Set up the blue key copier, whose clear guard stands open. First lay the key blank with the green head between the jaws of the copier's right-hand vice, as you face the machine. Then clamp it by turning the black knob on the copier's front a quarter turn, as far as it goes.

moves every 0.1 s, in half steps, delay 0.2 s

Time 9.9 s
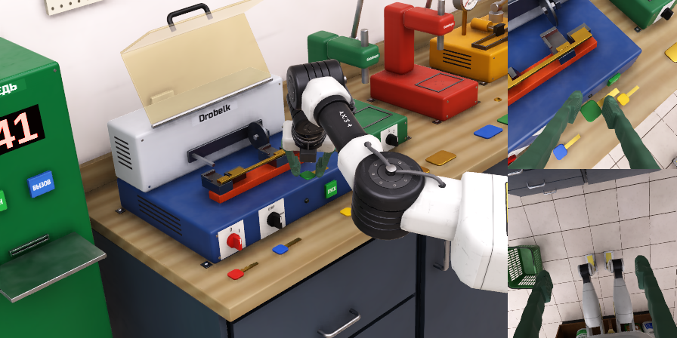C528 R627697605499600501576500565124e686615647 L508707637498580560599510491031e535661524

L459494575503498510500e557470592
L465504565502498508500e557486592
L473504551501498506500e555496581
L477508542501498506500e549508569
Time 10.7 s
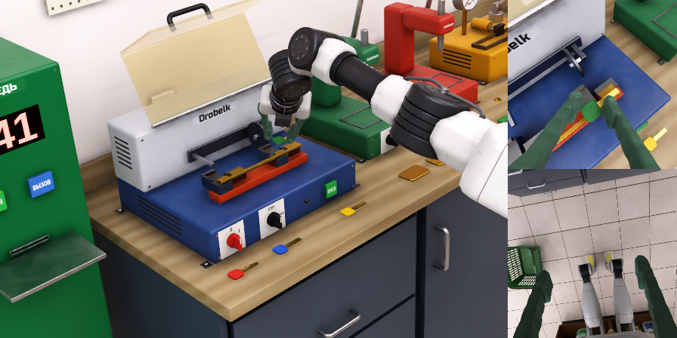C528 R627697605499600501576500565124e686615647 L495701662489578562598520493031e559651561

L489502522
L496504509501500502500
hold
hold
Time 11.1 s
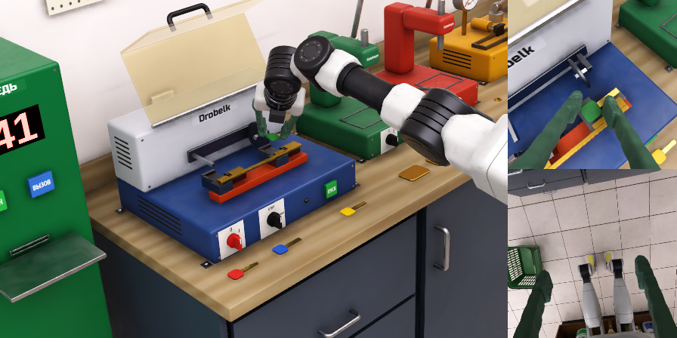C528 R627697605499600501576500565124e686615647 L493702668488578561598521493031e563658567

hold
hold
L498500501
L498500501
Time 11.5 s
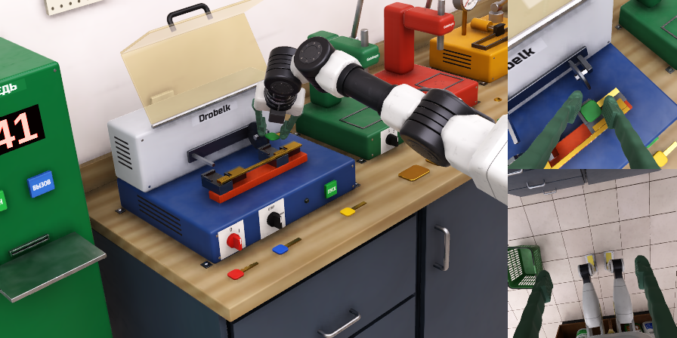C528 R627697605499600501576500565124e686615647 L492702668487577562597521494031e563658568

hold
hold
L497512499503498501500e492492493
L499522498503496501500e487486484
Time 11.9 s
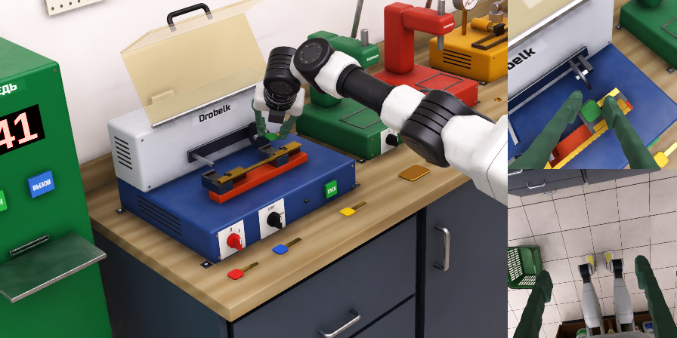C528 R627697605499600501576500565124e686615647 L492702668487577562597521494031e563658568

L502524499500496500500e488490486
L502518499
L500516500
L500512500
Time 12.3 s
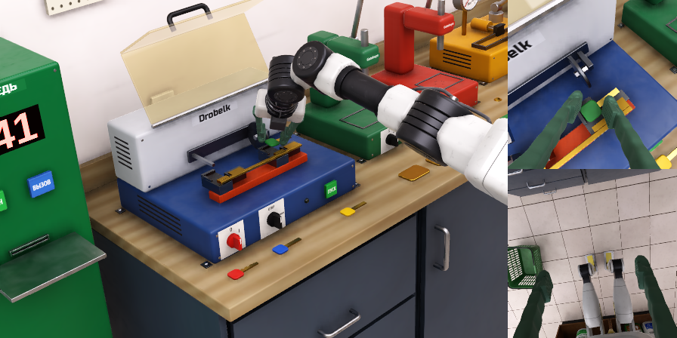C528 R627697605499600501576500565124e686615647 L492706668485577562598522496031e561657565

hold
hold
L500500500
hold
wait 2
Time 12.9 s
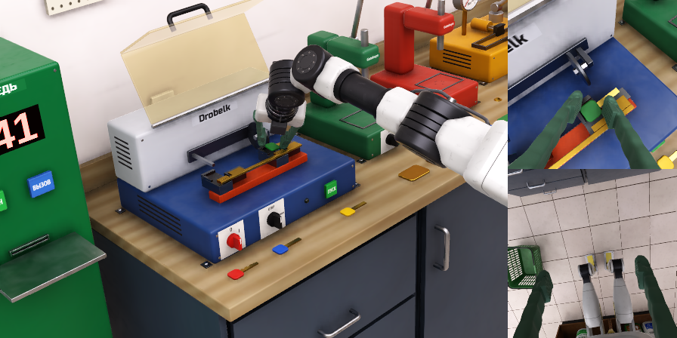C528 R627697605499600501576500565124e686615647 L492708668485577562598522496031e560657565

hold
L503500501
hold
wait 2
L500500500500500500508
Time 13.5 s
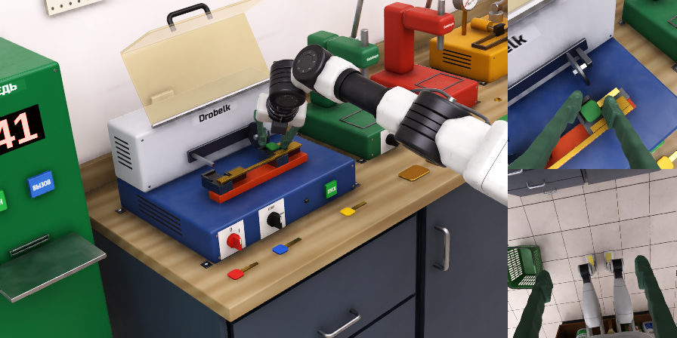C528 R627697605499600501576500565124e686615647 L492708668485577562598522496031e560657564

hold
hold
hold
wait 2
L504492498502498499500
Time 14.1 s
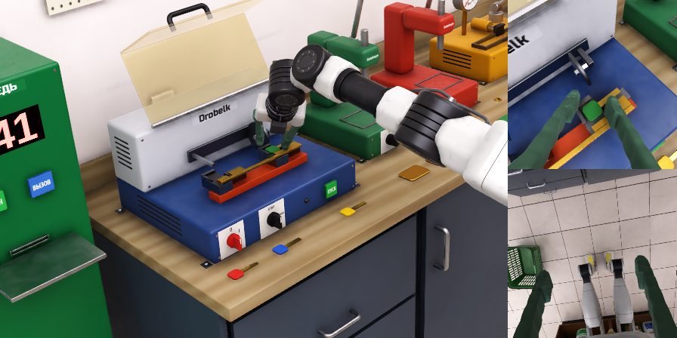C528 R627697605499600501576500565124e686615647 L492707668485577562597522496039e560657564

L507472492504496500500
L506466481504494500497
L508476473506494499497
L510490467509492500497
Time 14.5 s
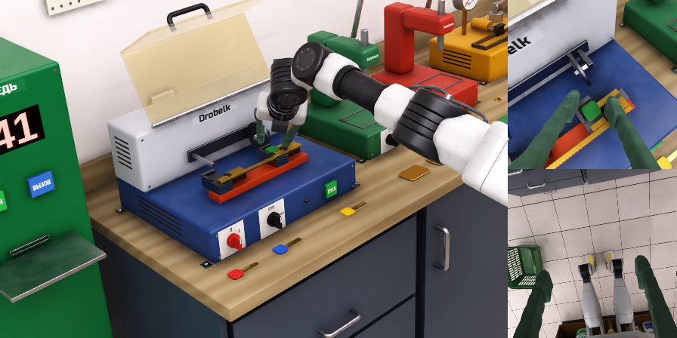C528 R627697605499600500576500565124e686615647 L492705667484576563598522498039e558653561

L507494467509492500500e441500412
L508494468509492500500e453512425
L508496468511492499500e457522430
L509500459512490498500e454530416
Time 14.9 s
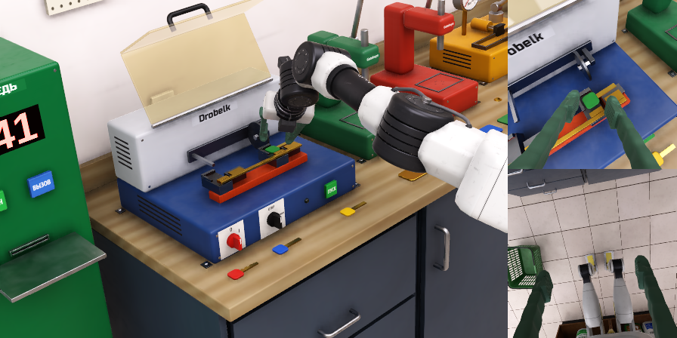C528 R627697605499600501576500565124e686615647 L494702661480572566597522505039e547649544

L511504444515486499500e451546401
L511508437518484499500e455556399
L512512430520482498500e462568393
L513518423522480499500e470584389
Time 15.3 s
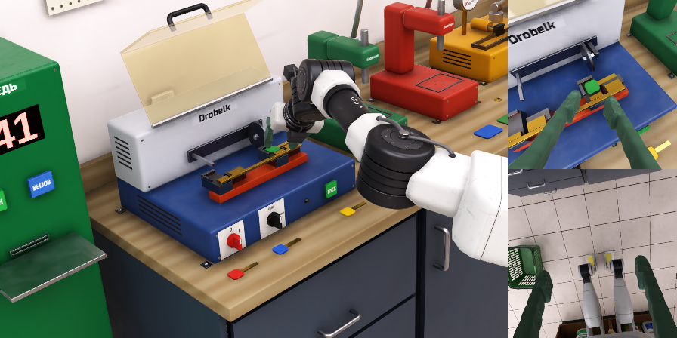C528 R627697605499600500576500565124e686615647 L496701652474566571596521516036e537655526

L512524416525478500497e480584388
L508538414527476499500
L506556419529474498500
L502572433530474500500
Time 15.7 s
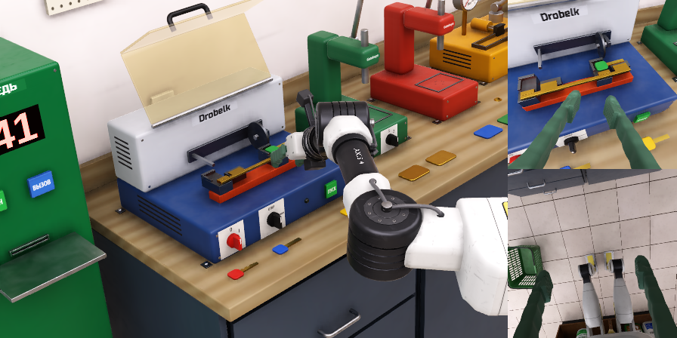C528 R627697605499600500576500565124e686615647 L499705635462554575592518534036e531671503

L496580447527476499500
L492582464525478500500
L489574476522480499500e509550479
L488564486519484501500e507542496
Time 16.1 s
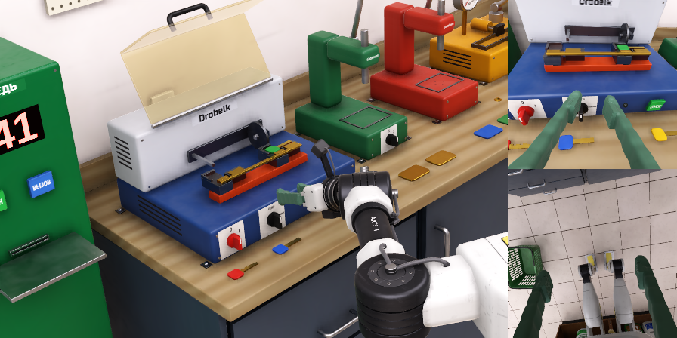C528 R627697605499600501576500565124e686615647 L499718620448539576584508554033e532685484

L492546493514488501500
L496526497
hold
hold
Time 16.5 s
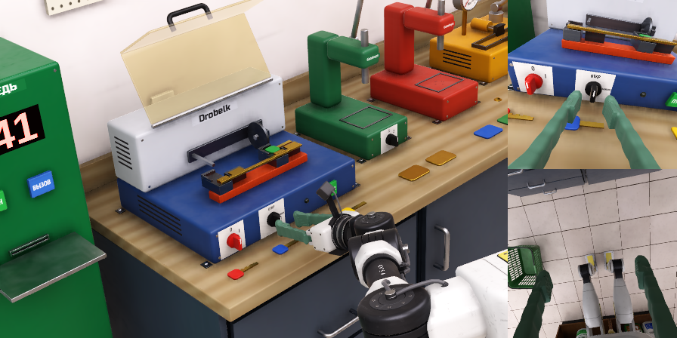C528 R627697605499600501576500565124e686615647 L497731617438529573577500564033e533694481

hold
hold
L485504519500500500494
L474508537500500500491
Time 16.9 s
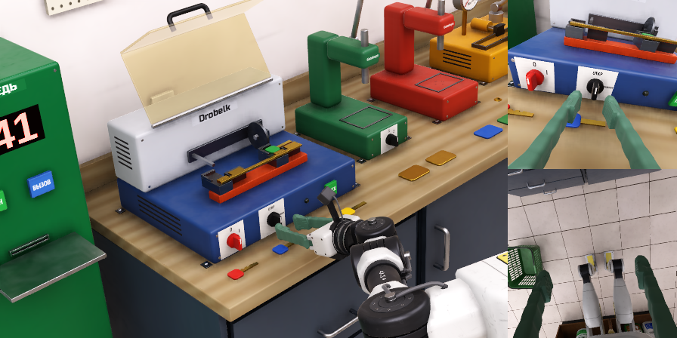C528 R627697605499600501576500565124e686615647 L497732616438528573576500565033e534695482

L474508539
L479506529
L488504516
hold
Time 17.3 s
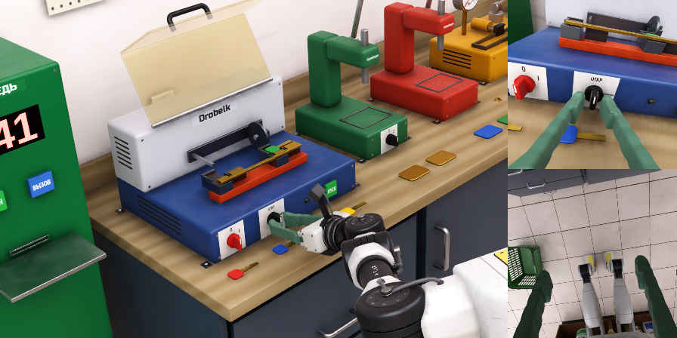C528 R627697605499600501576500565124e686615647 L492733623438528573576500565024e533697487

hold
L500498500500500500476
hold
hold
hold
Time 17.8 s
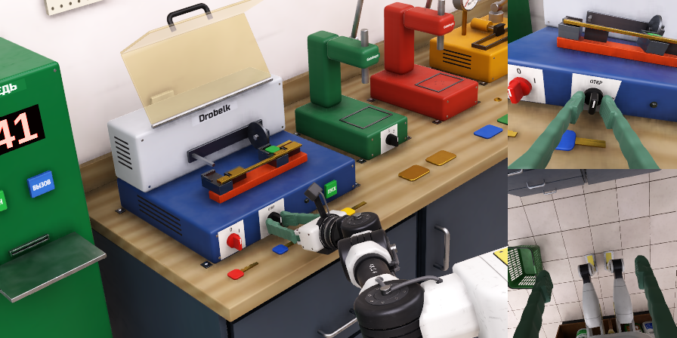C528 R627697605499600501576500565124e686615647 L491734624438528573576500565024e533697489

L499500498
hold
L497502499497502504500
L497502499484508520500e496486502
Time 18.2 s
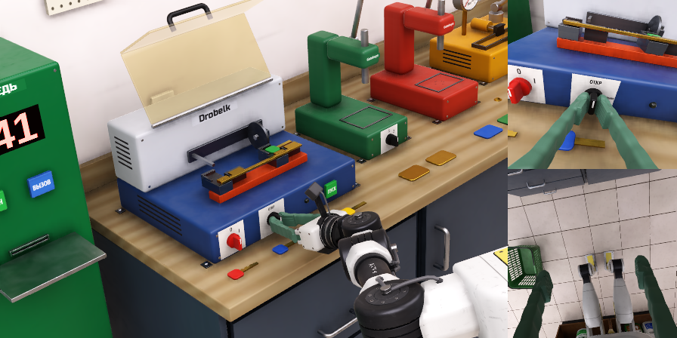C528 R627697605499600501576500565124e686615647 L491733624438528573576500565010e533697489

L497502499465516540500
L497502499448524560500
L497502499437530573500e494470506
L498502501431532578500
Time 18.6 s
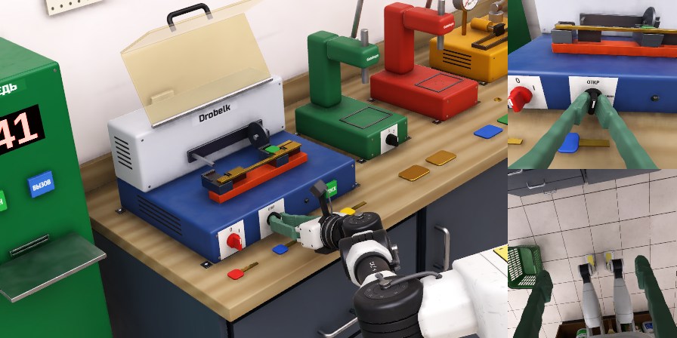C528 R627697605499600501576500565124e686615647 L491733624437527573578519560009e532695490

L498502501429534579500e494462510
L498502501432532576500
L498502501438530570500
L499502503452524553500
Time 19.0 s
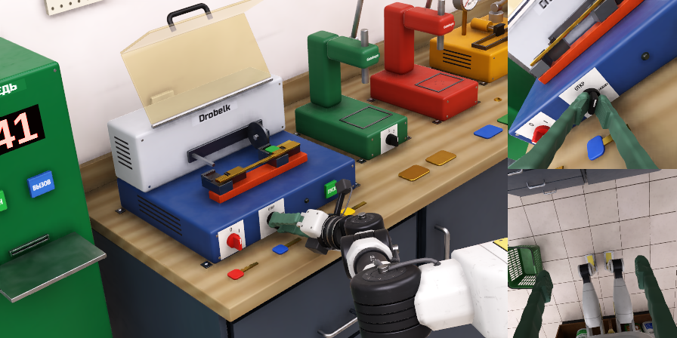C528 R627697605499600501576500565124e686615647 L491733624436527572558578522010e531689492

L499502503465518537500e498478501
L499502503477514524500
L499502503485510515500
hold
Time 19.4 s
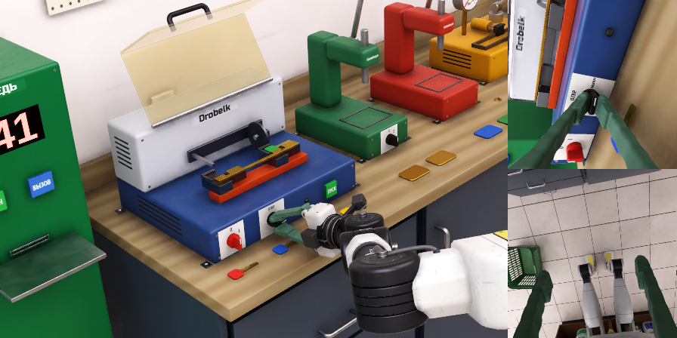C528 R627697605499600501576500565124e686615647 L491733624436527572523596485010e531685493

hold
L499504503496504502508
hold
L499504503496504502510
L499504503496504502504
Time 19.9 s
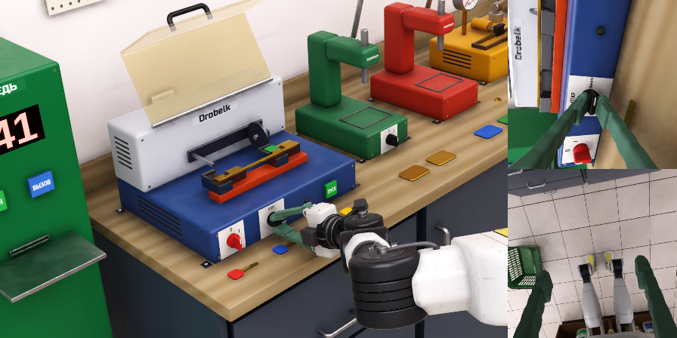C528 R627697605499600501576500565124e686615647 L491733624437527573517596479010e531684493

L497498504498502501516
hold
hold
hold
